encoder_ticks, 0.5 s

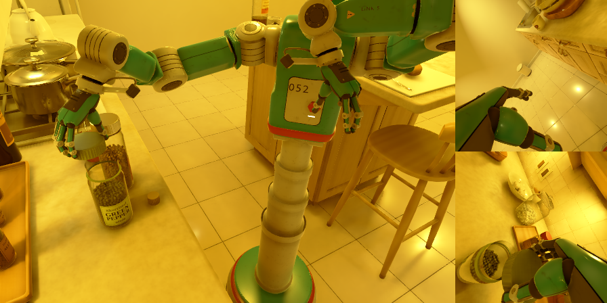R joints 72 51 -30 71 47 -88 17, 440 -340 167, 0 0 -100, 96 -30 0, 54, tips 10 -5 82, 14 58 83, 2 60 83, -8 59 80, -19 52 72. L joints 129 19 -96 116 99 -111 139, 290 50 208, 0 0 -100, -65 -76 0, 63, tips 10 8 81, 16 -69 82, 4 -70 83, -7 -26 44, -14 -25 40. Torso joints 400. Camera 777 2 463, -78 -22 -59, -29 96 2
2869,2631,1703,2861,2580,1048,2243,54,10,-5,82,14,58,83,2,60,83,-8,59,80,-19,52,72,3512,2269,958,3362,3173,784,3631,63,10,8,81,16,-69,82,4,-70,83,-7,-26,44,-14,-25,40,400

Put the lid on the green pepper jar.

2862,2593,1681,2895,2553,1039,2306,39,10,8,84,14,50,83,3,55,83,-8,57,80,-18,52,72,3513,2268,959,3361,3174,784,3631,63,10,8,81,16,-69,82,4,-70,83,-7,-26,44,-13,-25,41,400
